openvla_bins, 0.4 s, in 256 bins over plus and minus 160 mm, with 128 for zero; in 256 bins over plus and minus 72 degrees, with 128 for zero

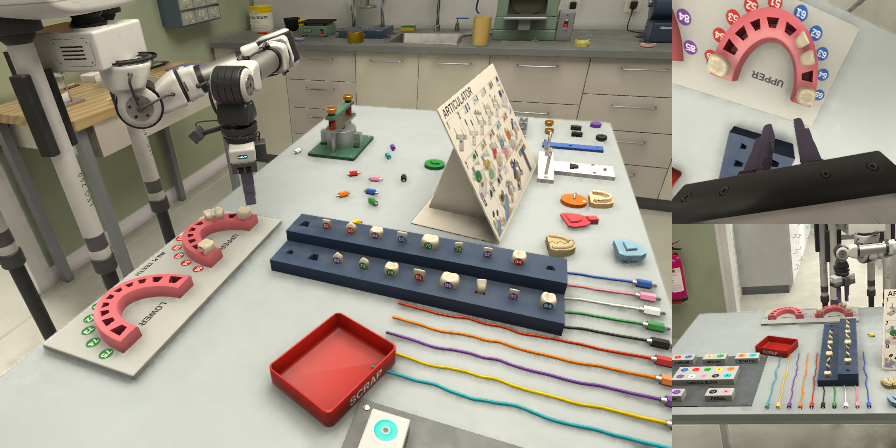R -177 -61 930, 5 85 52, -18 -51 84, 28. Base. Camera 531, -5 -85 -52

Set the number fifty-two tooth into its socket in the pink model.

198 135 111 129 149 141 64 128 128 128
